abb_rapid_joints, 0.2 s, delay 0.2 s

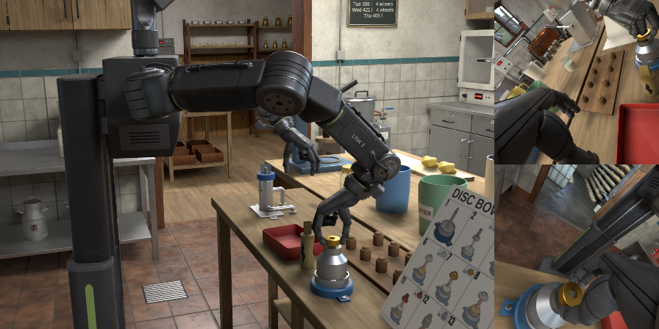R joints 101 37 -140 77 138 -80 -146, 454 -276 118, 0 0 -100, -96 28 0, 29, tips 12 17 105, 20 59 106, 6 58 106, -8 34 56, -18 32 50. L joints 80 38 -92 126 45 -70 65, 445 26 202, 0 0 -100, -87 50 0, 60, tips 13 -3 104, 20 -76 105, 6 -75 105, -9 -34 55, -18 -32 50. Torso joints 840. Base. Camera 157 -1349 546, 10 97 -23, 99 -11 -2
T_ROB_R: MoveAbsJ [101.5,36.5,-140.3,77.0,138.3,-80.4,-146.2], vmax, fine, tool0;
T_ROB_R: g_MoveTo 28.6;
T_ROB_R: Set_thumb [11.5,17.0,105.0];
T_ROB_R: Set_index [20.3,59.0,106.0];
T_ROB_R: Set_middle [5.7,57.6,106.2];
T_ROB_R: Set_ring [-8.2,33.6,55.9];
T_ROB_R: Set_little [-18.1,32.4,49.6];
T_ROB_L: MoveAbsJ [80.3,37.7,-92.2,125.8,45.5,-70.0,65.4], vmax, fine, tool0;
T_ROB_L: g_MoveTo 60.2;
T_ROB_L: Set_thumb [12.7,-2.8,104.5];
T_ROB_L: Set_index [19.8,-75.9,105.1];
T_ROB_L: Set_middle [5.6,-75.4,105.3];
T_ROB_L: Set_ring [-8.5,-33.9,55.4];
T_ROB_L: Set_little [-18.1,-32.5,50.2];
Set_torso [840.5];
Set_base [0.0,0.0,0.0];

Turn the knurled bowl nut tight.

T_ROB_R: MoveAbsJ [94.7,57.9,-124.0,87.2,137.2,-61.4,-102.9], vmax, fine, tool0;
T_ROB_R: g_MoveTo 11.7;
T_ROB_R: Set_thumb [14.5,30.7,101.8];
T_ROB_R: Set_index [19.3,51.4,104.0];
T_ROB_R: Set_middle [4.7,52.6,104.0];
T_ROB_R: Set_ring [-8.2,33.7,52.0];
T_ROB_R: Set_little [-17.1,33.2,47.2];
T_ROB_L: MoveAbsJ [80.2,37.6,-92.0,125.8,45.5,-70.2,65.3], vmax, fine, tool0;
T_ROB_L: g_MoveTo 60.5;
T_ROB_L: Set_thumb [12.8,-2.9,104.5];
T_ROB_L: Set_index [19.8,-76.1,105.1];
T_ROB_L: Set_little [-17.8,-32.4,50.3];
Set_base [0.0,-0.3,0.0];
